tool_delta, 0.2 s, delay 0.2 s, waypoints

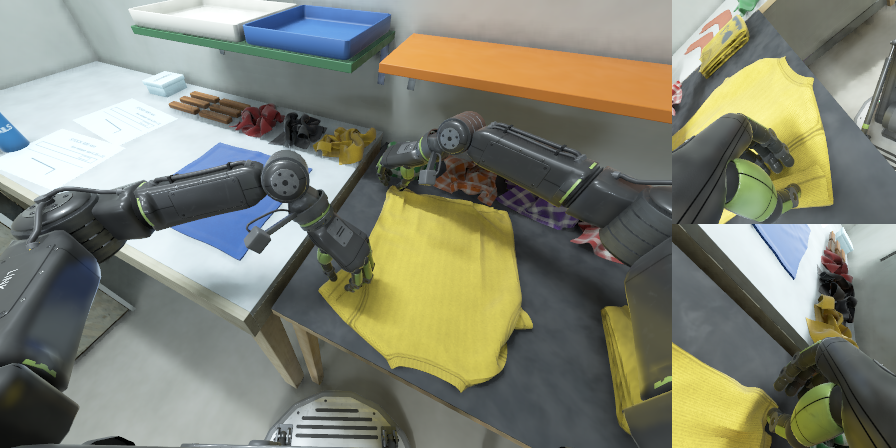R 149 438 523, 9 97 23, -86 -4 51, 20, tips 15 31 123, 21 64 125, 4 67 125, -13 68 122, -27 70 109. L 9 435 241, -2 100 0, -89 -2 45, 19, tips 15 -32 123, 21 -65 125, 4 -66 125, -13 -67 122, -28 -69 110. Base. Camera 473, 0 75 66, 100 0 0

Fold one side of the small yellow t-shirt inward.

R505502508495504493506t500495501i500503501m500500500r500500500l500500500 L505498508506500520505t500504501i500499500m500501500r500500500l500500500 B500500500
